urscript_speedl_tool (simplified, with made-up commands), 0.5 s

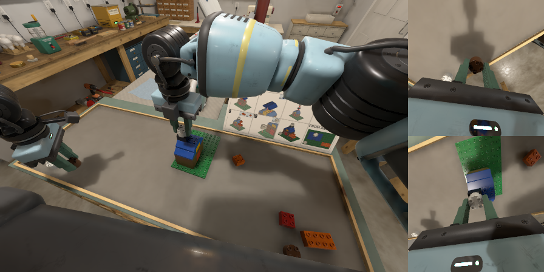R -65 296 284, 0 100 0, 94 0 -35, 30. L -399 360 212, 0 100 0, 40 0 -92, 31. Base. Head 10 49. Camera 442, 0 75 66, 100 0 0

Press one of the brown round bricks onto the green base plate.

right: speedl(in_tool([-0.001, -0.002, 0.000, 0.00, -0.01, 0.00]), a=5)
right: rq_move(152)
left: speedl(in_tool([0.000, 0.000, 0.000, 0.00, 0.00, 0.00]), a=5)
left: rq_move(255)
set_base([0.000, 0.000, 0.000])
set_head([0.00, 0.00])
